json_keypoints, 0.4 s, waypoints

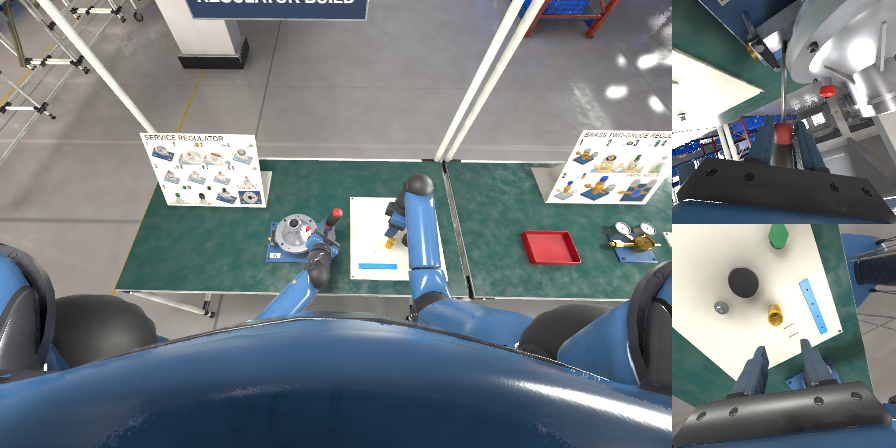R 480 -181 153, -5 13 -99, -95 31 9, 46. L 479 40 150, 88 -8 -47, 35 79 51, 28. Base. Camera 93 0 942, 45 1 -89, 2 -100 0
{"right": {"points": [486.1, -196.7, 271.7, 511.0, -190.7, 150.0, 448.7, -170.5, 156.0]}, "left": {"points": [373.8, 49.6, 206.1, 487.5, 58.6, 161.7, 470.7, 20.5, 137.3]}, "base": [0.0, 0.0, 0.000]}

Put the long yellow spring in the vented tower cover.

{"right": {"points": [478.1, -209.2, 243.8, 507.4, -214.6, 123.0, 444.9, -194.0, 124.8]}, "left": {"points": [374.5, 50.9, 206.8, 483.8, 49.7, 156.3, 476.9, 34.1, 145.8]}, "base": [0.1, 0.0, 0.000]}
